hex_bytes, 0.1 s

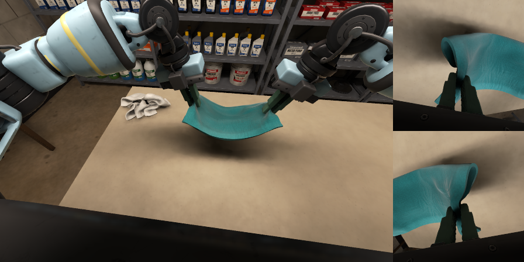R 201 293 306, -31 95 5, 93 32 -16, 10. L -6 292 334, 32 95 -5, 94 -32 -15, 10. Base. Head 7 52. Camera 1330, 0 78 62, 100 0 0

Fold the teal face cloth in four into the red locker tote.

800800800800800800F23800800800800800800F3A7F67E9800800800
